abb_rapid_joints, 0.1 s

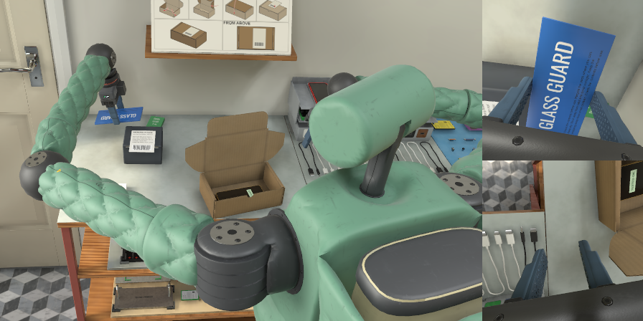R joints 83 64 -82 131 86 -79 67, 611 -231 152, 14 20 -97, 0 98 21, 40. L joints 77 35 -69 66 84 -91 -82, 991 282 103, 1 -19 -98, 94 -34 8, 72. Torso joints 624. Base. Camera -481 509 1062, 72 -33 -61, -36 -93 8
T_ROB_R: MoveAbsJ [83.4,64.4,-81.6,130.9,86.2,-79.4,67.1], vmax, fine, tool0;
T_ROB_R: g_MoveTo 40.4;
T_ROB_L: MoveAbsJ [76.8,35.1,-68.9,66.4,83.8,-91.3,-81.7], vmax, fine, tool0;
T_ROB_L: g_MoveTo 72.4;
Set_torso [623.9];
Set_base [0.0,0.0,0.0];

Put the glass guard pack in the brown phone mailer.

T_ROB_R: MoveAbsJ [83.3,64.4,-81.7,130.7,86.1,-79.3,66.9], vmax, fine, tool0;
T_ROB_L: MoveAbsJ [75.1,41.6,-66.7,77.0,89.2,-92.0,-80.9], vmax, fine, tool0;
T_ROB_L: g_MoveTo 68.7;
